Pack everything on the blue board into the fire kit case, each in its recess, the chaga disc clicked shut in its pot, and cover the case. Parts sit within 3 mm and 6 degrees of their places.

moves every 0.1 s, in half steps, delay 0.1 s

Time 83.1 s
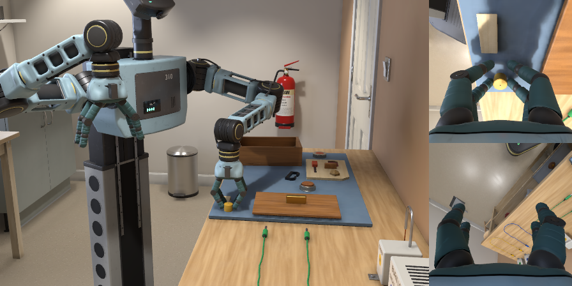C515 R440568516500600500587500550112t519434631i519566631m481566631r481434631e375547536 L510637592500600500599500485019t519518631i519482631m481480632r481519632e545570659

L520414519500502500500
L544396540r500496499
L567394562500504500500m500504499
L588416586r500495499
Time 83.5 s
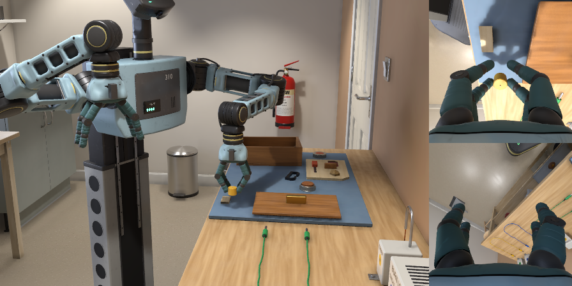C515 R440568515500600500587500550112t519434631i519566631m481566631r481434631e375547536 L516622597500600499599500484019t519518631i519482631m481481632r481519632e549562667

L600446604502506500500m500505498r500495498
L603472617502506500500
L600488626502506500500m500506498r500495498
L594496633
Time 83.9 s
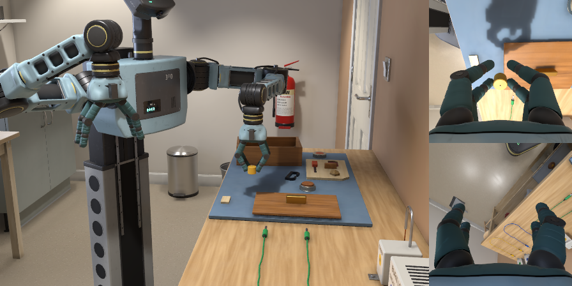C515 R441568516500600500587500550112t519434631i519566631m481566631r481434631e375547536 L533615615500600499598500481019t519518631i519482631m481481631r481519631e552559690

L587500639502506499500r500494498
L581500644502506499500m500506498
L574500647502506499500
L567500651502506500500m500507498
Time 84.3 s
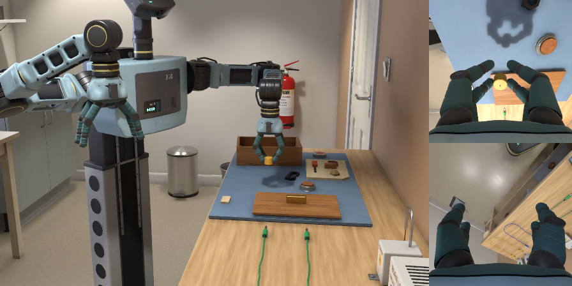C515 R441568516500600500587500550112t519434631i519566631m481566631r481434631e375547536 L547615638500600499598500478019t519518631i519482631m481481631r481519631e546557716

L558500653502506500500r500494498
L549500657
L543500657502504499500r500493498
L534500659502506499500m500507498
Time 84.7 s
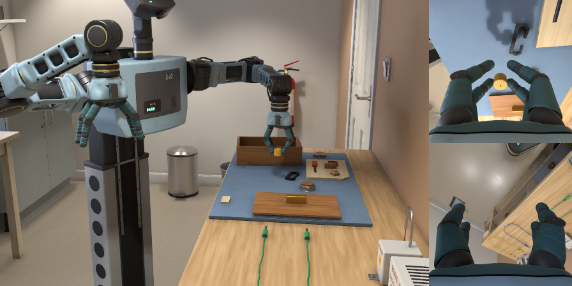C515 R441568516500600500587500550112t519434631i519566631m481566631r481434631e375547536 L556615664500600499597500475019t519518631i519482631m481481631r481519631e531554737

L526500659502506499500m500508498e388486583
L518498657500506498500e385492570
L510498657500506500500
L502500655502506500500
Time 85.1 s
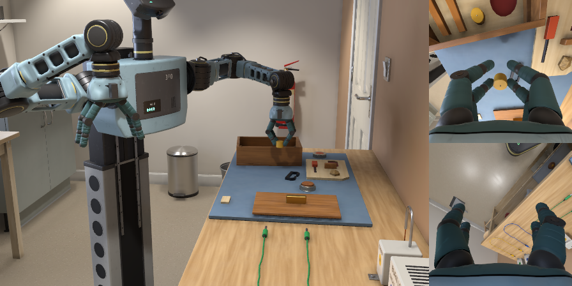C515 R441568516500600500587500550112t519434631i519566631m481566631r481434631e375547536 L560614690500600499596499472019t519518631i519482631m481481631r481519631e512552750

L494502653502506500500m500508497r500492498
L488506645
L483514634502504499500e414494515
L482530611502504499500e432498510
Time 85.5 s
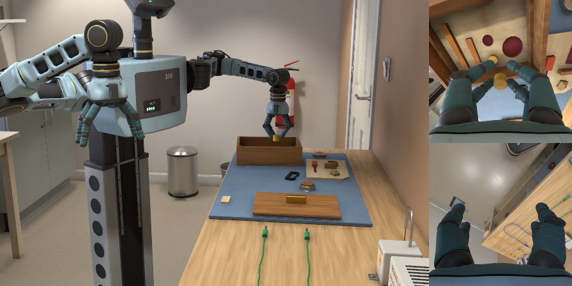C515 R441568516500600500587500550112t519434631i519566631m481566631r481434631e375547536 L559616714500600499595500469019t519518631i519482631m481482631r481519631e494550754

L484550580m500508498e455504505
L489566551502502500500
L494572525r500491498
L497564512m500509497r500491497
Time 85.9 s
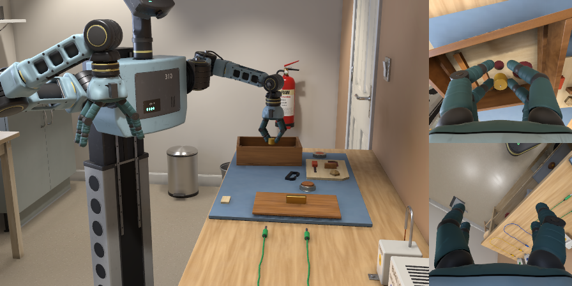C515 R441568516500600500587500550112t519434631i519566631m481566631r481434631e375547536 L557625725500600500595500467019t519518631i519482631m481481631r481519631e489551755

L497548503
L498530501r500491497
Lr500490497
hold
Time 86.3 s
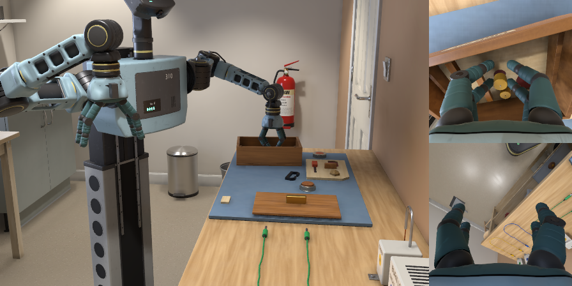C515 R441568516500600500587500550112t519434631i519566631m481566631r481434631e375547536 L557632725500600500595500467019t519518631i519482631m481481631r481519631e491551755

hold
Lm500510497
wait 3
Lr500490496
hold
L499500498r500489496
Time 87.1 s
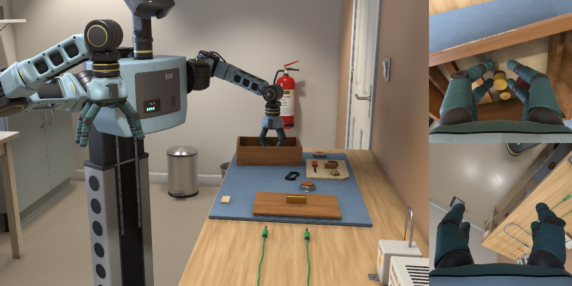C515 R441568516500600500587500550112t519434631i519566631m481566631r481434631e375547536 L557632725500600500595500467019t519518631i519482631m481481631r481518631e491551755

Lm500511497
hold
hold
Lm500511496
hold
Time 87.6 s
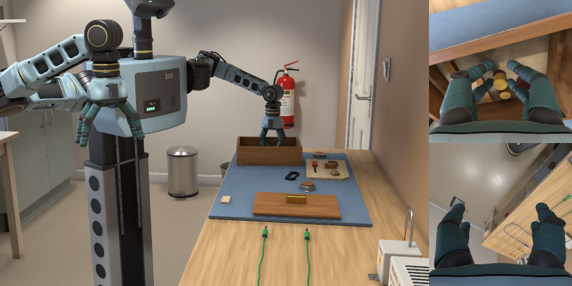C515 R441568516500600500587500550112t519434631i519566631m481566631r481434631e375547536 L557632725500600500595500467019t519518631i519482631m481481632r481518631e491551755

hold
L498506501m500511496
L498512501
L498516501
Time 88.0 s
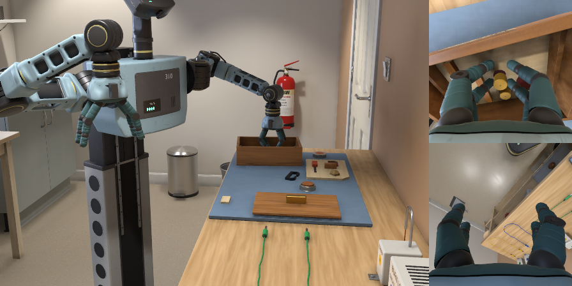C515 R441568516500600500587500550112t519434631i519566631m481566631r481434631e375547536 L557633725500600500595500467019t519518631i519482631m481482631r481518631e492551755

L498516501m500512496r500488497
L498512501
L498510501t500506500i500494500m500506496r500494497
Lt500509500i500491500m500501497r500499497
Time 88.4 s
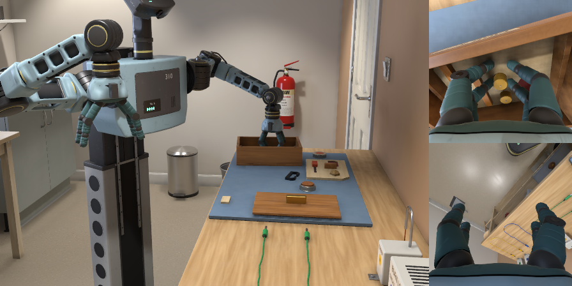C515 R441568516500600500587500550112t519434631i519566631m481566631r481434631e375547536 L556635725500600500595500467021t519519631i519481631m481482631r481519631e493551755

Lm500500497r500500497
Lt500505500i500494500m500499498r500501498
L500500500t500503500i500496500m500498499r500502499
Li500497500m500497500r500503500
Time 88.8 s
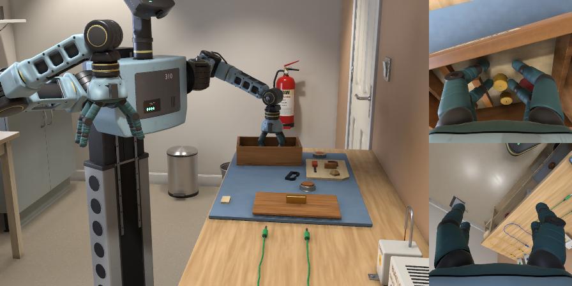C515 R441568516500600500587500550112t519434631i519566631m481566631r481434631e375547536 L556636725500600500595500467036t519527631i519474631m481480629r481520629e493551755

Lm500496501r500504501
Li500499500m500495502r500505502
Li500501500
hold
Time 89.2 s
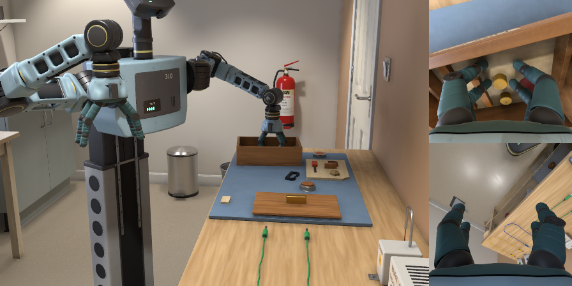C515 R441568516500600500587500550112t519434631i519566631m481566631r481434631e375547536 L557636725500600500595500467039t519528631i519473631m481475630r481525631e493551755

Lt500499500m500498501
hold
Lr500501500
L498492501e491506502
L498478501
L508452502498506500500t500508500i500492500m500492500r500509500
L522422501500514500500
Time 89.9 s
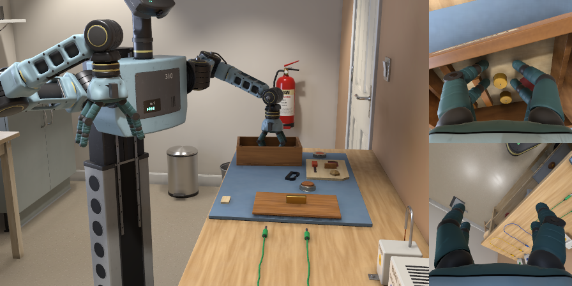C515 R441568516500600500587500550112t519434631i519566631m481566631r481434631e375546536 L557634725500600500595500467037t519527631i519473631m481473631r481527631e491551755

L551404503500528500500t500507500e521500497
L581406504500542500500i500496500m500496500e558506490
L612426506500558500500e589510481
L636454508500570500500e615510469
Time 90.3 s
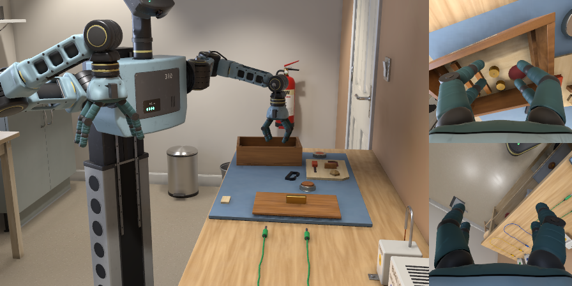C515 R440568516500600500587500550112t519434631i519566631m481566631r481434631e375546536 L566619726500600500587500451052t519535631i519466631m481466631r481535631e498552754

L646484508500576500500
L651508507500578498500
L639532506500572498500
L618554505501562496500
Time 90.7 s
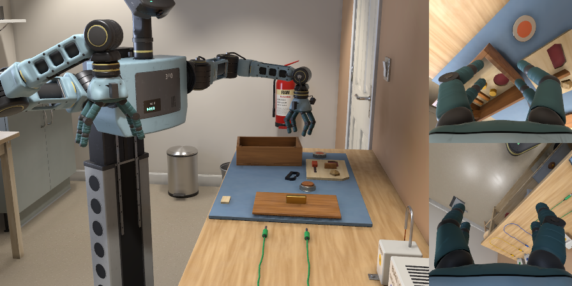C515 R441568516500600500587500550112t519434631i519566631m481566631r481434631e375547536 L590617727499600499559500419053t519535631i519465631m481465631r481535631e520553745

L587566506503548497500
L555568504503530497500
L528560503503516497500
L512544503501508496500
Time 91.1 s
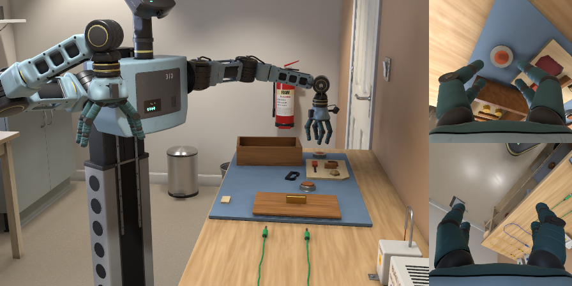C515 R441568516500600500587500550112t519434631i519566631m481566631r481434631e375547536 L605627728498600499536500407053t519535631i519465631m481465631r481535631e532556736

L503528503
hold
hold
hold
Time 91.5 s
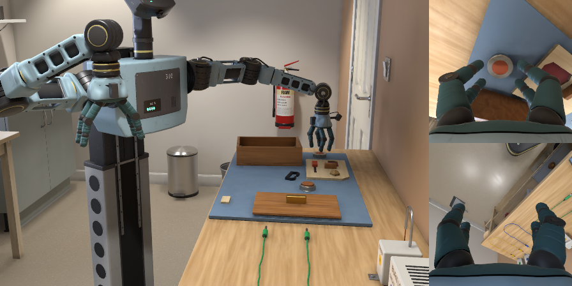C515 R441568516500600500587500550112t519434631i519566631m481566631r481434631e375547536 L606632728500600500534500406053t519535631i519465631m481465631r481535631e532556735

hold
L498512501
L498524501
L498532500
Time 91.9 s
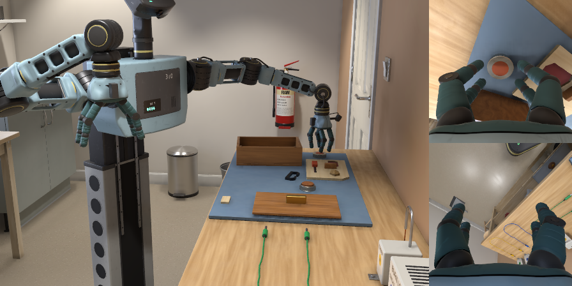C515 R441568516500600500587500550112t519434631i519566631m481566631r481434631e375547536 L606634728500600500534500406053t519535631i519465631m481465631r481535631e533557735

L498532500
L498524500500500498500
L498516501
L498508501
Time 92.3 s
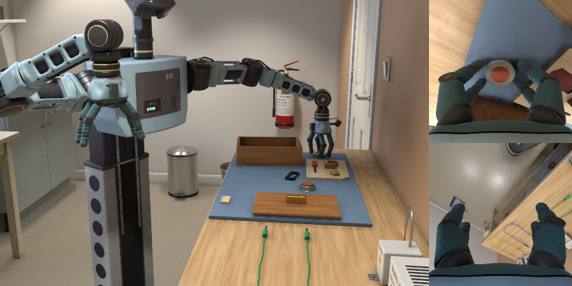C515 R441568516500600500587500550112t519434631i519566631m481566631r481434631e375547536 L606639728500600500534500406053t519535631i519465631m481465631r481535631e534557734

hold
L498500500
Lt500495500i500505500m500505500r500495500
hold
Lt500495500i500505500m500505500r500495500
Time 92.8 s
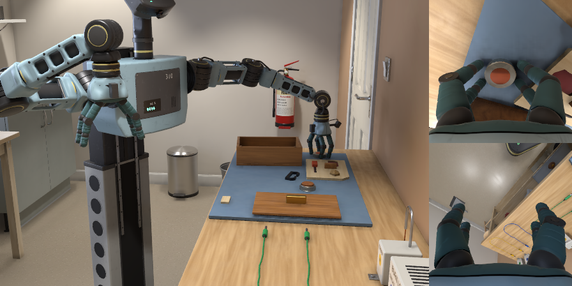C515 R441568516500600500587500550112t519434631i519566631m481566631r481434631e375547536 L606639728501600500534500406050t519533631i519467631m481467631r481533631e534558734

Lt500495500i500505500m500505500r500495500
Lt500495500i500505500m500505500r500495500
Lt500495500i500505500m500505500r500495500
Lt500498500i500506500m500501500r500500501
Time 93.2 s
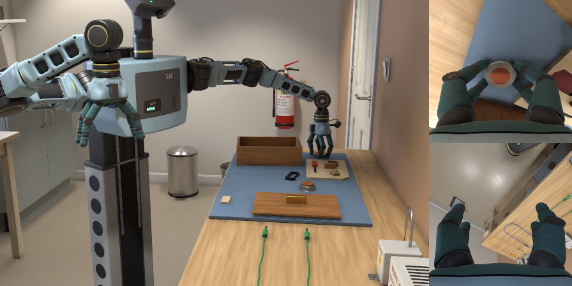C515 R441568516500600500587500550112t519434631i519566631m481566631r481434631e375547536 L606639728501600500534500406039t519527631i519472631m481471631r481528631e534558734

Lt500495498i500508498m500508498r500492498
Lt500485495i500523492m500523492r500477492
Lt500477491i500533485m500535485r500465485
Lt500482494i500527490m500528490r500473490
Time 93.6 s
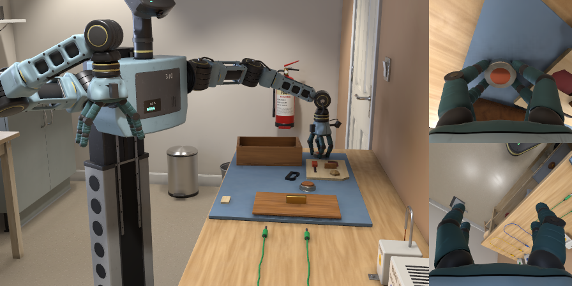C515 R441568516500600500587500550112t519434631i519566631m481566631r481434631e375547536 L606639728501600500534500406033t519525630i519475631m481474630r481526630e534558734

Li500527490r500473490
Li500527489m500528489r500472489
Lt499482494i500528489m500529489
Li500529488r500471489
Lt499481494i500530488m500530488r500470488
Li500530487m500531487
L498490500t499480493i500531486m500532487r500468487
L498474500t499479493i500532486m500533486r500468486
L494452490r500467486
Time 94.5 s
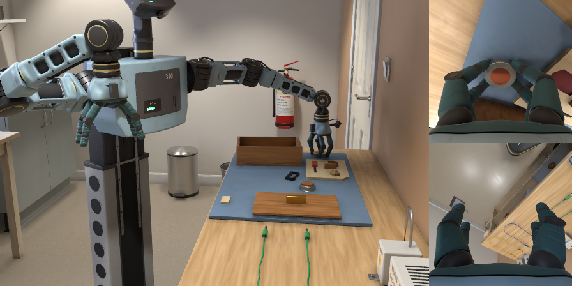C515 R441568516500600500587500550112t519434631i519566631m481566631r481434631e375547536 L606638728501600500534500406033t519524630i519475631m481474630r481526630e533557734

L488428472500502500500t499478492i500533485m500534485r500467485
L479426443500504500500
L469442412500508500500t499477491i500536482m500537483r500464483
L461466383500510500500
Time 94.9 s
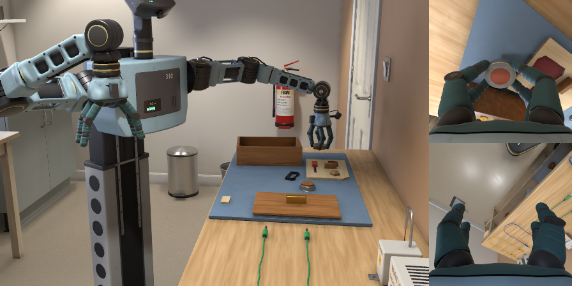C515 R441568516500600500587500550112t519434631i519566631m481566631r481434631e375547536 L603627720501600500532500405032t519524630i519475631m481474630r481525630e530555737

L455486361500510502500
R498500500 L451494350500510502500
L448500345500512502500
L448500345498512500500
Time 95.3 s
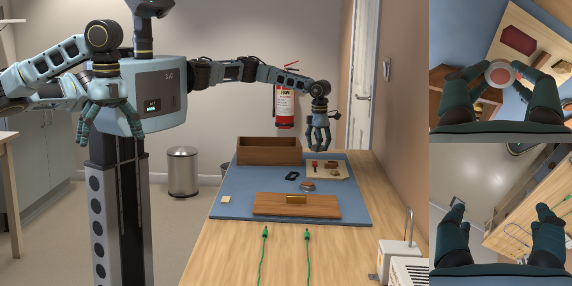C515 R441568516500600500587500550112t519434631i519566631m481566631r481434631e375547536 L596625696501600501527501404032t519524630i519475631m481474630r481525630e532555736

L448500345498512500500
L448498347498512501500e547506446
L448500347500512502500e552504435
L450500345498512501500
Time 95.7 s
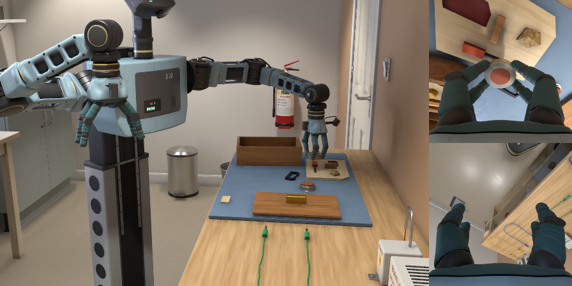C515 R441568516500600500587500550112t519434631i519566631m481566631r481434631e375546536 L588625670501600501520501402032t519524630i519475631m481474630r481525630e539556727

L450498347498512500500
L450498353498512500500
L454498363498510500500
L461500385500508500500
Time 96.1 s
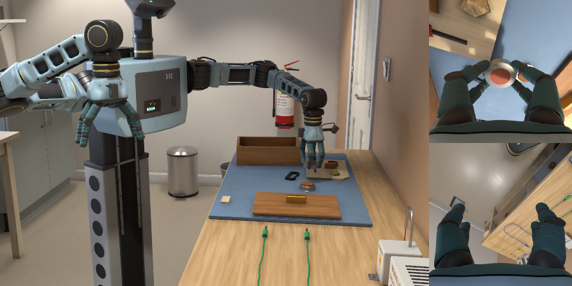C515 R441568516500600500587500550112t519434631i519566631m481566631r481434631e375547536 L580625644501600500513500401032t519524630i519475631m481474630r481525630e547558713

L470502416500506500500
L480510448
L490522475
L496530493
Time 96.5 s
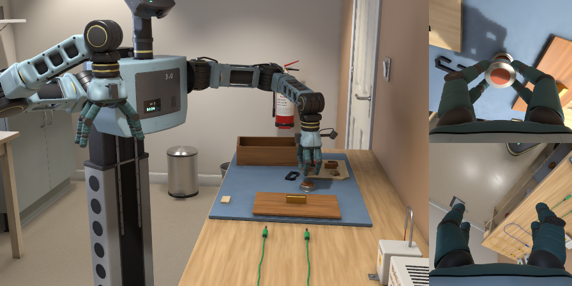C515 R441568516500600500587500550112t519434631i519566631m481566631r481434631e375547536 L576627633501600501511501401032t519524630i519475631m481474630r481525630e550559704

L500530502
L500522502
L500514502
hold
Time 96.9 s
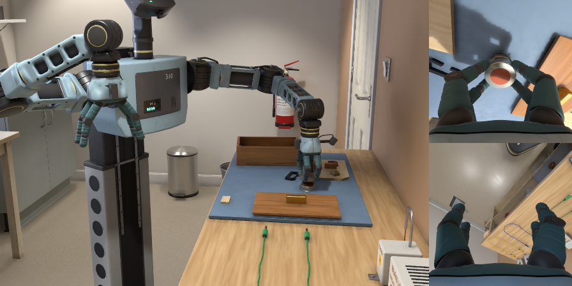C515 R441568516500600500587500550112t519434631i519566631m481566631r481434631e375547536 L576631632501600501511501401032t519524630i519475631m481474630r481525630e550561703

hold
hold
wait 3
L500510502498502500500
L497520503
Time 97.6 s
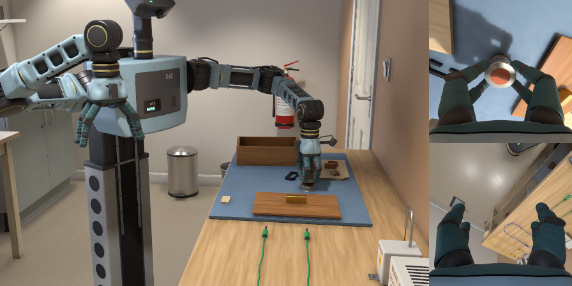C515 R441568516500600500587500550112t519434631i519566631m481566631r481434631e375547536 L576632632501600500510500401032t519524630i519475631m481474630r481525630e550561703

L497524503
L500520502
L500518502
L500516502e502500492
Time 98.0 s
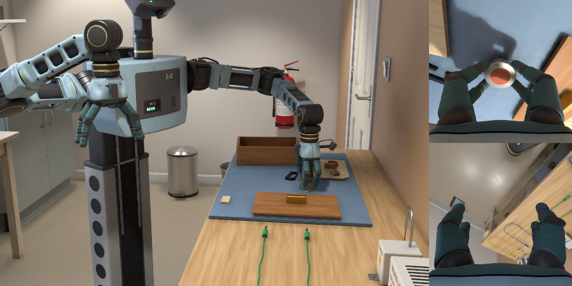C515 R441568516500600500587500550112t519434631i519566631m481566631r481434631e375547536 L576636633501600500510500400032t519524630i519475631m481474630r481525630e550562703

L498516501500500500500
L498516501
L498522501
L500524502
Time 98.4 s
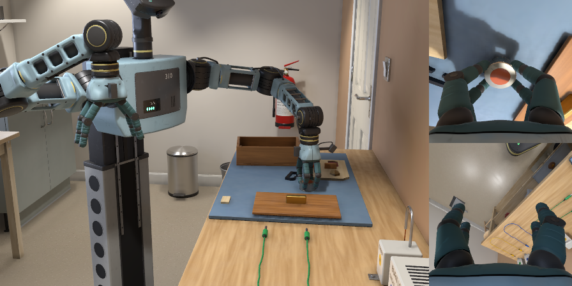C515 R440568516500600500587500550112t519434631i519566631m481566631r481434631e375547536 L576637633501600500510500400032t519524630i519475631m481474630r481525630e550562702

L500524502
L500522502
L500514502
L499502504
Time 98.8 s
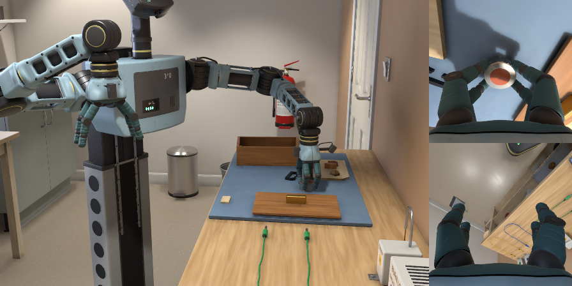C515 R440568516500600500587500550112t519434631i519566631m481566631r481434631e375546536 L576637633501600500510500400032t519524630i519475630m481474630r481525630e550562702

L499492504
L499482504
L500472502
L497466503
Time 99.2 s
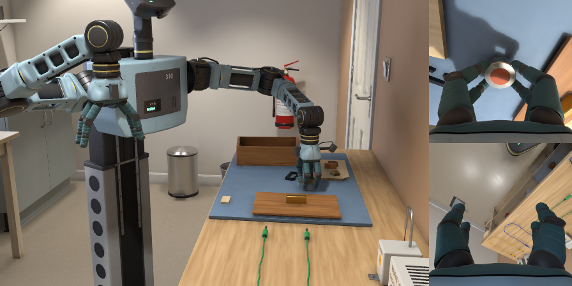C515 R441568516500600500587500550112t519434631i519566631m481566631r481434631e375547536 L576636633501600500510500400032t519524630i519475630m481474630r481525630e550562703

L498472501
L498480501
hold
L500494502
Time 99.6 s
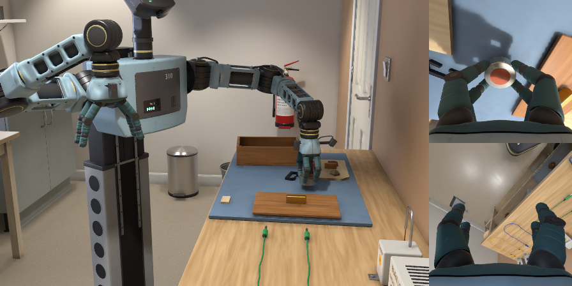C515 R441568516500600500587500550112t519434631i519566631m481566631r481434631e375547536 L576632633501600500510500400032t519524630i519475630m481474630r481525630e550560703

hold
hold
hold
L498484516
L496464532498502500500
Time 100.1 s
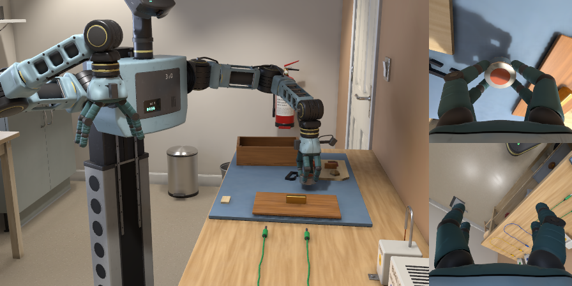C515 R441568516500600500587500550112t519434631i519566631m481566631r481434631e375547536 L576631633501600500510500400032t519524630i519475630m481474630r481525630e550560704

L495434563496504499500
L492412591494506500500
L489410617492506500500
L488422637490508499500
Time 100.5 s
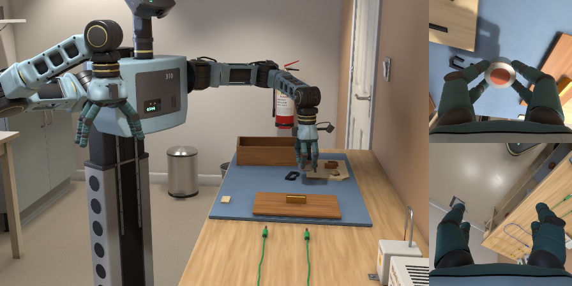C515 R441568516500600500587500550112t519434631i519566631m481566631r481434631e375547536 L575618646502600496507496400032t519524630i519475630m481474630r481525630e545556719

L487448649490508499500
L485472657489510501500
L484488661489510501500
L484496663489510501500e381498594
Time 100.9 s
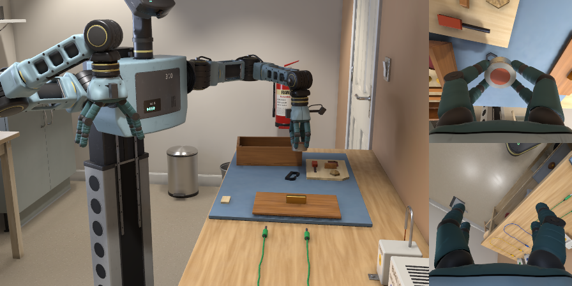C515 R441568516500600500587500550112t519434631i519566631m481566631r481434631e375547536 L573612671501599489502489401032t519524630i519475630m481474630r481525630e528554739

L484500663490510499500e381502577
L484502661489510501500e383504563
L485512651489510501500e398502546
L486524637492508500500e418502531
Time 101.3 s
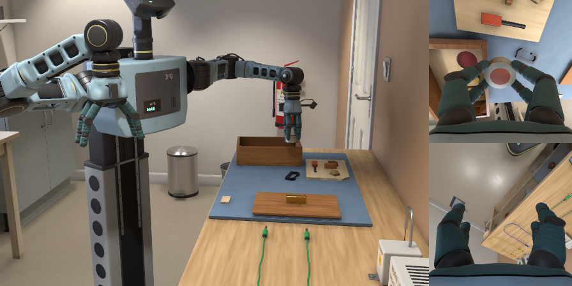C515 R441568516500600500587500550112t519434631i519566631m481566631r481434631e375547536 L571612698501598482496482402032t519524630i519475630m481474630r481525630e508554751

L490544607494506500500e444504519
L492560574e468504511
Re498502500 L496568540e489506503
L498568518
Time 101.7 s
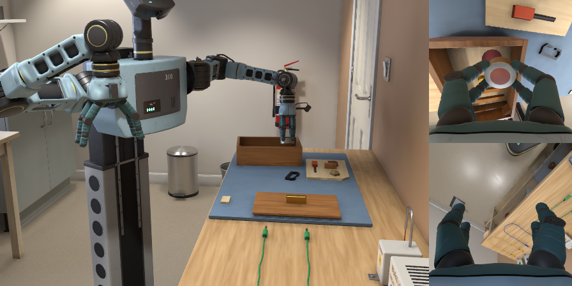C515 R441568516500600500587500550112t519434631i519566631m481566631r481434631e375547536 L570621712500598479493479402032t519524630i519475630m481474630r481525630e500555753

L499554506
L498538501
L496520501
hold
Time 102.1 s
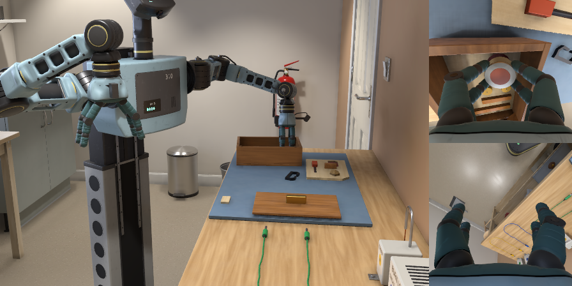C515 R441568516500600500587500550112t519434631i519566631m481566631r481434631e375547536 L570629713500598480493480402032t519524630i519475630m481474630r481525630e502555753

hold
hold
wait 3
L498506500
L499512498
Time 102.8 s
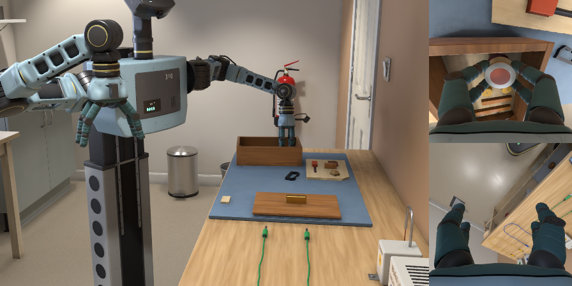C515 R441568516500600500587500550112t519434631i519566631m481566631r481434631e375547536 L569630713500598480493480402032t519524630i519475630m481474630r481525630e502555753

L498516500
L498516500
L498514500
L498510500
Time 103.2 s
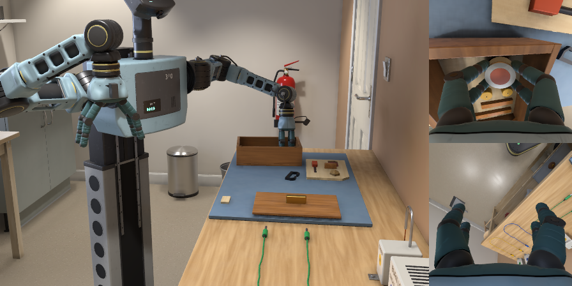C515 R441568516500600500587500550112t519434631i519566631m481566631r481434631e375547536 L569633713500598480493480402032t519524630i519475630m481474630r481525630e503555753

L497506503
L499502506t500482494i500528489m500529489r500472489
L499498504t500494499i500510498m500510498r500490498
Lt500501500i500499500m500499500r500501500
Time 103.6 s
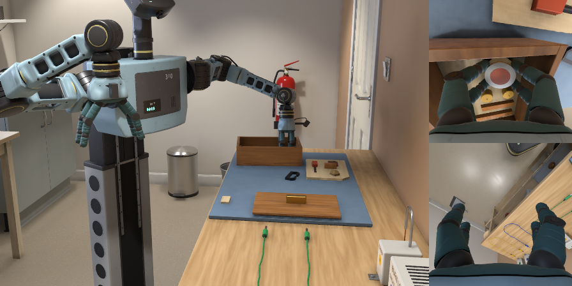C515 R441568516500600500587500550112t519434631i519566631m481566631r481434631e375547536 L569634713500598480493480402034t519525630i519474631m481473631r481526631e503555753

Lt500503500i500497500m500497500r500503500
L498498501t500505500i500496500m500496500r500505500
Lt499506500i500495500m500495500r500505500
Lt499506501i500495500r500505500
Lt499503501i500497500m500498500r500503500
